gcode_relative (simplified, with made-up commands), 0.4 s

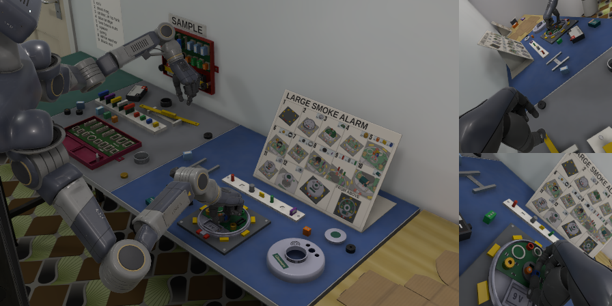R 527 -112 21, 6 1 -100, 87 50 6, 1, tips 17 35 106, 18 57 108, 7 45 63, -10 43 56, -22 41 51. L 527 457 115, 0 0 -100, -49 87 0, 12, tips 15 -28 124, 15 -65 125, 7 -44 74, -10 -40 66, -21 -39 59. Base. Camera 209 -1402 1070, 21 82 -53, 97 -25 -1

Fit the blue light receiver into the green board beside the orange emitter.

T1 G91 G1 X0.0 Y0.0 Z0.0 A0.0 B0.0 C0.0 S4.7
T1 M100 (thumb) -0.1 -8.7 3.8
T1 M100 (index) -0.8 9.2 3.4
T2 G91 G1 X0.0 Y0.0 Z0.0 A0.0 B0.0 C0.0 S11.6
